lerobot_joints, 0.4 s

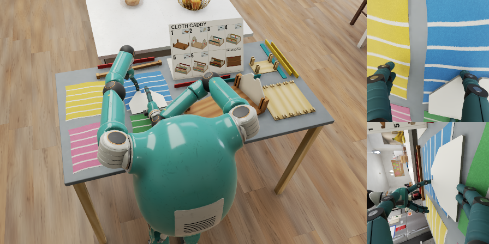R joints 83 20 -98 113 3 -105 -65, 463 33 932, 94 2 -33, -33 -1 -94, 114, tips 0 -66 145, 12 65 147, -12 65 146. L joints 87 13 -57 24 64 -93 118, 608 129 890, -5 17 -98, 3 -99 -17, 126, tips 0 75 145, 12 -74 147, -12 -74 147. Torso joints 488. Base. Camera -614 235 2090, 60 -22 -77, -29 -96 5
{"right_j1.pos": 82.6, "right_j2.pos": 19.7, "right_j3.pos": -98.0, "right_j4.pos": 113.1, "right_j5.pos": 3.4, "right_j6.pos": -105.1, "right_j7.pos": -64.5, "right_grip.pos": 91, "right_thumb_x.pos": 0.0, "right_thumb_y.pos": -66.1, "right_thumb_z.pos": 145.5, "right_index_x.pos": 11.5, "right_index_y.pos": 65.1, "right_index_z.pos": 146.7, "right_middle_x.pos": -11.5, "right_middle_y.pos": 65.2, "right_middle_z.pos": 146.5, "left_j1.pos": 87.0, "left_j2.pos": 13.4, "left_j3.pos": -57.3, "left_j4.pos": 23.7, "left_j5.pos": 63.8, "left_j6.pos": -93.4, "left_j7.pos": 117.5, "left_grip.pos": 100, "left_thumb_x.pos": 0.0, "left_thumb_y.pos": 74.9, "left_thumb_z.pos": 145.5, "left_index_x.pos": 11.5, "left_index_y.pos": -74.1, "left_index_z.pos": 146.5, "left_middle_x.pos": -11.5, "left_middle_y.pos": -74.1, "left_middle_z.pos": 146.5, "t1.pos": 487.8, "forward.pos": 0.0, "left.pos": 0.0, "turn_left.pos": 0.0}

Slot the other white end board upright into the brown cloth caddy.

{"right_j1.pos": 82.4, "right_j2.pos": 19.5, "right_j3.pos": -98.3, "right_j4.pos": 112.6, "right_j5.pos": 3.0, "right_j6.pos": -105.0, "right_j7.pos": -64.3, "right_grip.pos": 96, "right_thumb_x.pos": 0.0, "right_thumb_y.pos": -66.0, "right_thumb_z.pos": 145.2, "right_index_x.pos": 11.5, "right_index_y.pos": 71.1, "right_index_z.pos": 145.5, "right_middle_x.pos": -11.5, "right_middle_y.pos": 72.0, "right_middle_z.pos": 144.5, "left_j1.pos": 90.8, "left_j2.pos": 8.5, "left_j3.pos": -57.3, "left_j4.pos": 11.1, "left_j5.pos": 64.4, "left_j6.pos": -92.7, "left_j7.pos": 110.1, "left_grip.pos": 100, "left_thumb_x.pos": 0.0, "left_thumb_y.pos": 74.9, "left_thumb_z.pos": 145.3, "left_index_x.pos": 11.5, "left_index_y.pos": -74.1, "left_index_z.pos": 146.5, "left_middle_x.pos": -11.5, "left_middle_y.pos": -74.1, "left_middle_z.pos": 146.5, "t1.pos": 487.6, "forward.pos": -0.1, "left.pos": 0.0, "turn_left.pos": 0.0}
